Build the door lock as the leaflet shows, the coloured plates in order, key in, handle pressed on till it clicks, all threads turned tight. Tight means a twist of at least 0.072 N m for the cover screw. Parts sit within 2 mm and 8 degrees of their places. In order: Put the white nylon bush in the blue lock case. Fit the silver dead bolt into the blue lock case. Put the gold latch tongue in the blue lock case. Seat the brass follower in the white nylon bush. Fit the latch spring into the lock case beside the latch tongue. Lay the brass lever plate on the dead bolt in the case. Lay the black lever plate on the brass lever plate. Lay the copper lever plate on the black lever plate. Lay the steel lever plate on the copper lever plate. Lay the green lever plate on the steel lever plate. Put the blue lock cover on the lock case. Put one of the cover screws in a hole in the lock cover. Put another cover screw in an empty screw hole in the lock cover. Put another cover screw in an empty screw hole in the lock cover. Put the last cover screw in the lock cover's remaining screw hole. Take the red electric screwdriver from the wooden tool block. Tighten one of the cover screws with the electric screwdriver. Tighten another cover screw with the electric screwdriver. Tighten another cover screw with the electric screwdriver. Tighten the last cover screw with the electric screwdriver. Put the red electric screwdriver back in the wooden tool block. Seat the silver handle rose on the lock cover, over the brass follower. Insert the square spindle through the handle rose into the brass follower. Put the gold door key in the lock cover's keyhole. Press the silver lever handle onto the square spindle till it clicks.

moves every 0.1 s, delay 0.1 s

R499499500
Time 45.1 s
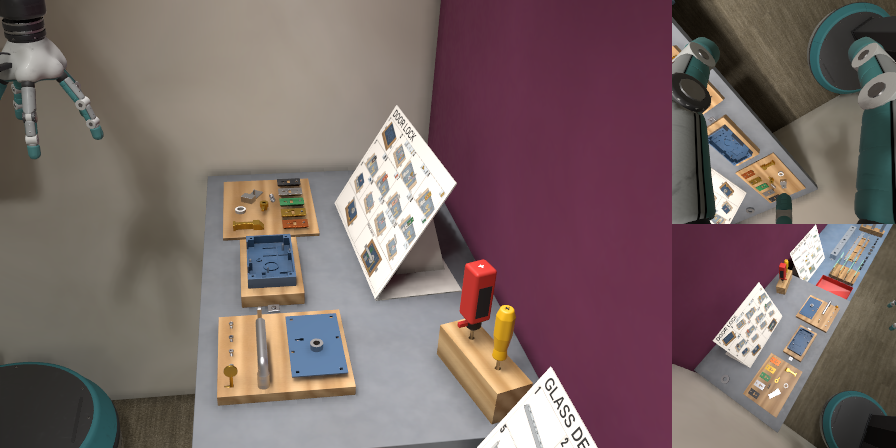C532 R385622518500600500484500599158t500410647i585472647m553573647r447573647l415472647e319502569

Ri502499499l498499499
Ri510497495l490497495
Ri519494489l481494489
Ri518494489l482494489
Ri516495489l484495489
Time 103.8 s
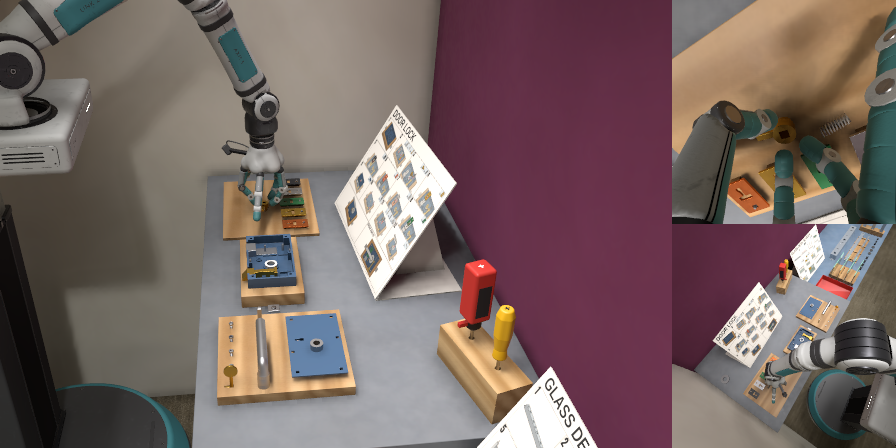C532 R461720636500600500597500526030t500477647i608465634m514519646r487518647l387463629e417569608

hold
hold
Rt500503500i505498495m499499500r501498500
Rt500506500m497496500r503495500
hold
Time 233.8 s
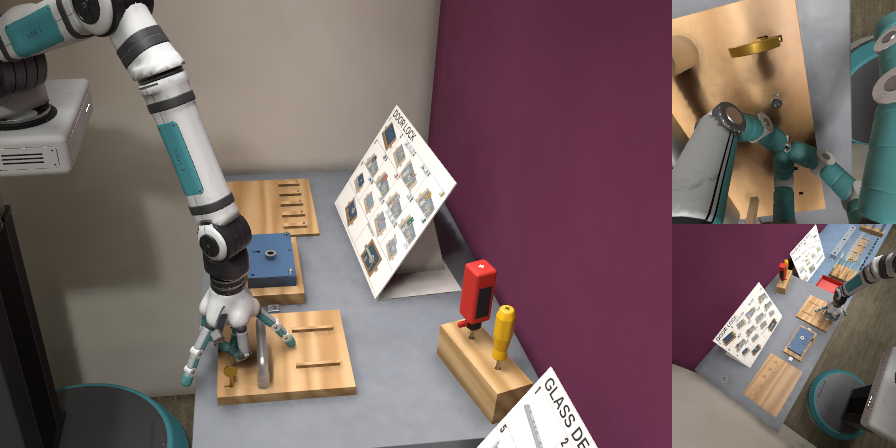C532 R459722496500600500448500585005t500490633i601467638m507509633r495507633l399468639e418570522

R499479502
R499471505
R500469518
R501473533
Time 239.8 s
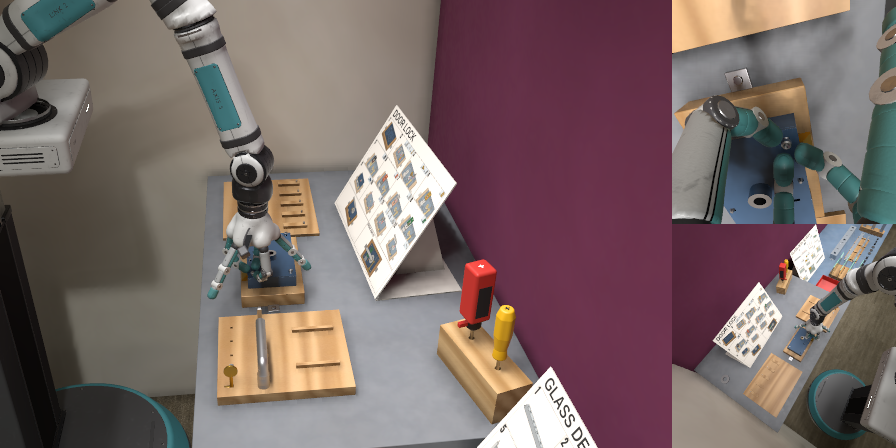C532 R464714547497600501448498585017t500484633i608465634m510514633r490513632l393465635e423559553

R499486500i503499497l496499496
R499485499i502499498
R500487499
R500492500i504499496
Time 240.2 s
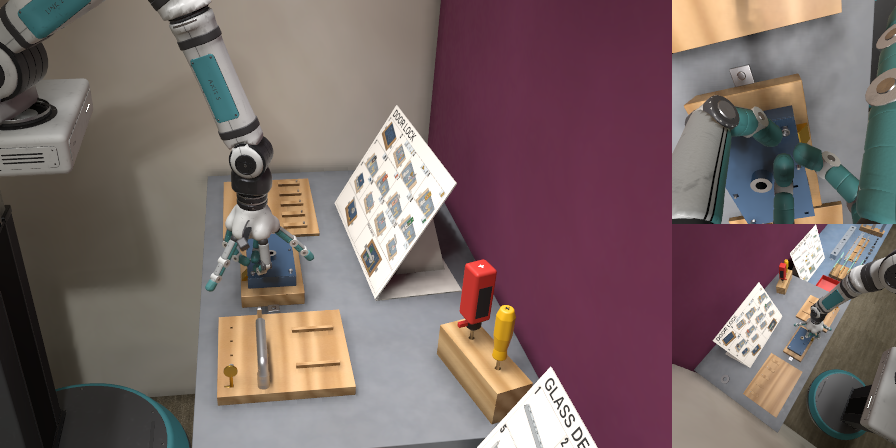C532 R464709547497600501448498585016t500484633i608464633m509513633r490513632l388464630e420556554

R499497500l499500499
hold
hold
R499499486500499500500t500499500m501501500r499501500
R498499470
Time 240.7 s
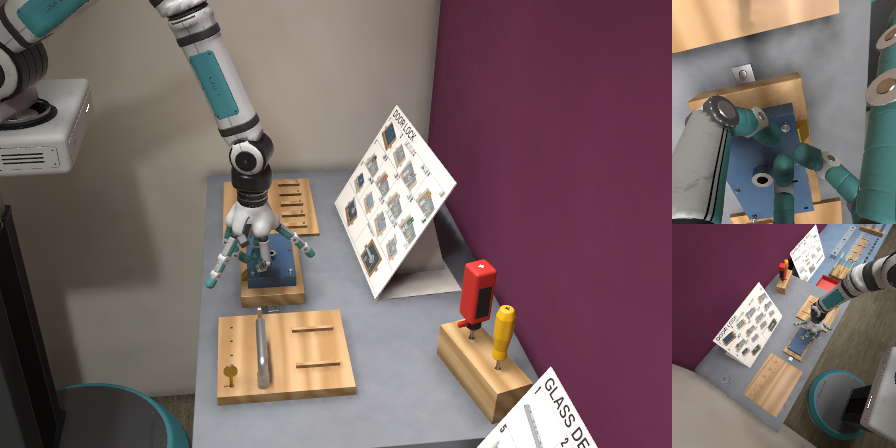C532 R464708547497600501448498585016t500484633i609465633m509513633r490513632l388464629e419555554

R497499457500498499500
R498499451500498499500
R498499449500498499500
R497500449499497499500
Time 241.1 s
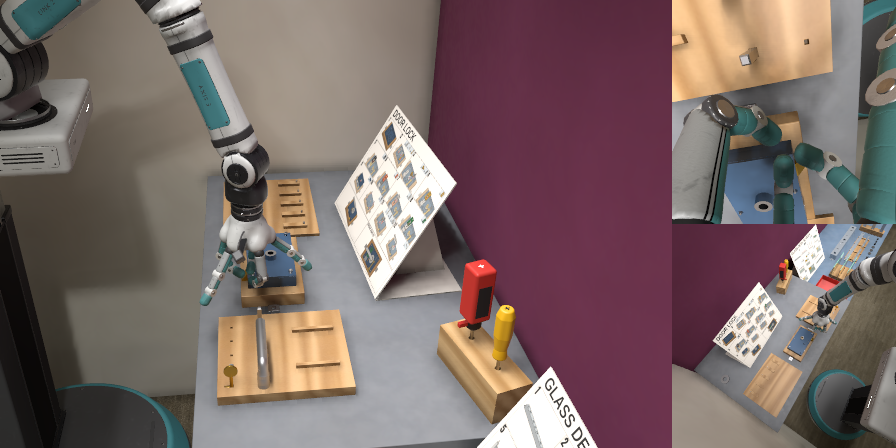C532 R463708531498600501446498584019t500483633i609465633m510514633r489514632l387464629e418556545

R497501449499497499500
R497503449499497499500
R497506449499497499500
R497509451
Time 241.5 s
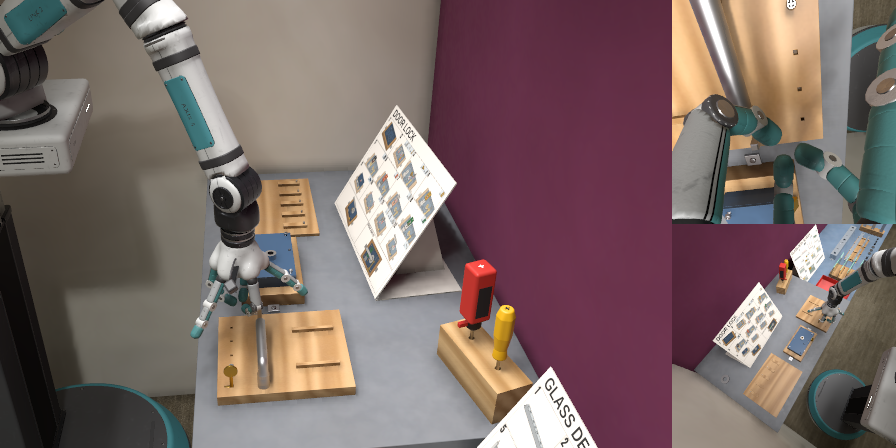C532 R462709509499600501442499582019t500483633i609465633m510514633r489514632l387464629e415559532

R498512457499498500500
R498514465
R498515475499499499500
R498514484
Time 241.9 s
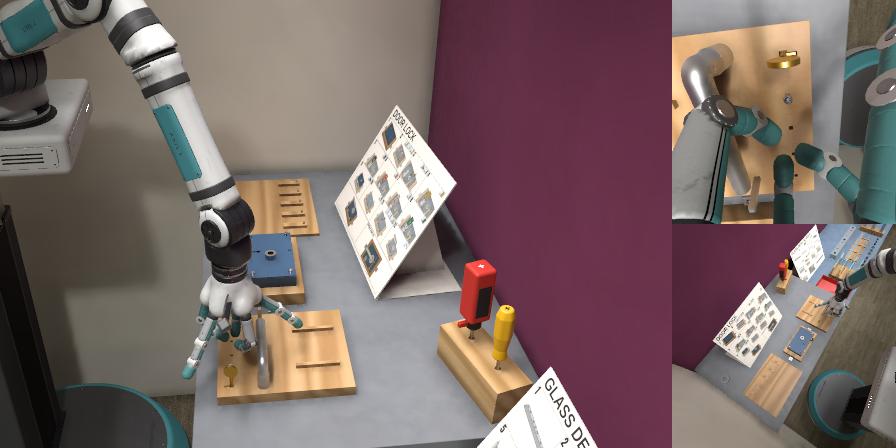C532 R461714490499600500440499580019t500483633i609465633m510514633r489514632l387464629e415566522

R498509493
hold
R499499501
hold
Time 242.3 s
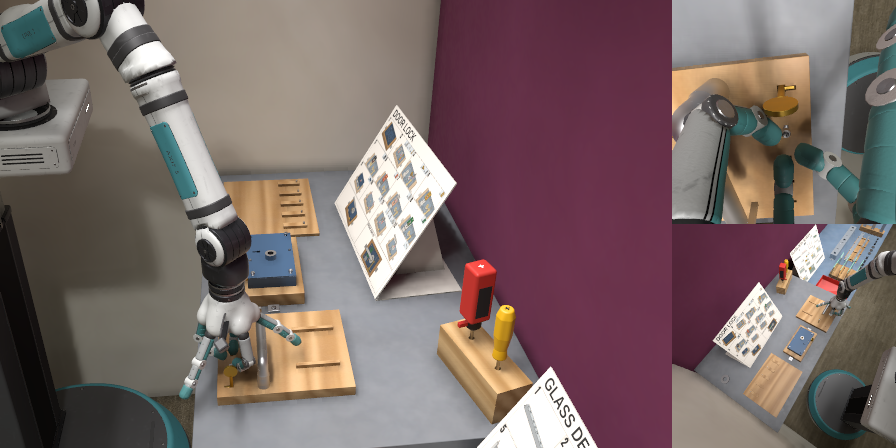C532 R460719486500600500439500580019t500483633i609465633m510514633r489514632l387464629e415570519

hold
hold
hold
R499499502
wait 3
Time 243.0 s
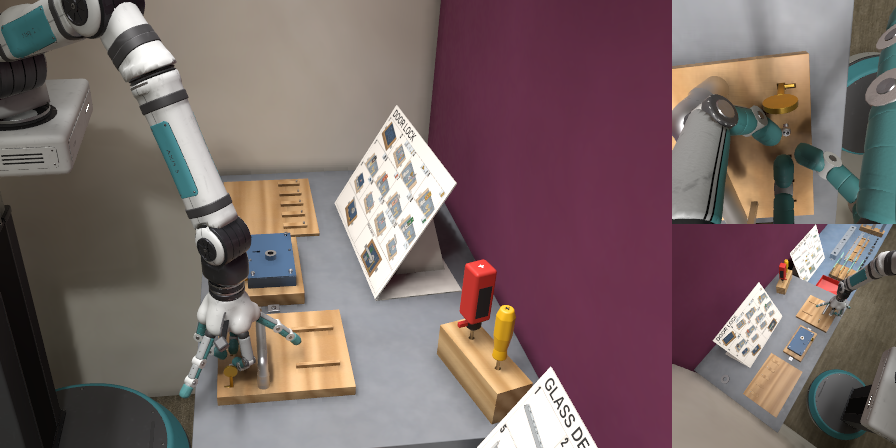C532 R460719486500600500439500580019t500483633i609465633m510514633r489514632l387464629e415570519

R499505499
R499510498
R498511499
R499508500
